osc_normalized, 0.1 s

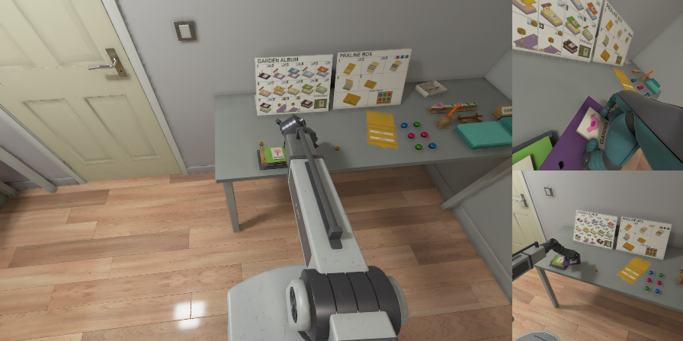R 693 -132 67, 3 0 -100, 49 -87 2, 20, tips 17 20 106, 17 78 105, 7 33 70, -8 29 64, -17 31 57. Base. Camera 26 162 864, 57 -7 -82, -12 -99 0

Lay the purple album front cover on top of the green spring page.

[-0.014, 0.125, 0.009, 0.003, -0.007, -0.177, 0.89, 0.000, 0.000, 0.000, 0.000, 0.000, 0.000, 0.000, 0.000, 0.000, 0.000, 0.000, 0.000, 0.000, 0.000, 0.000, 0.000, 0.000, 0.000]
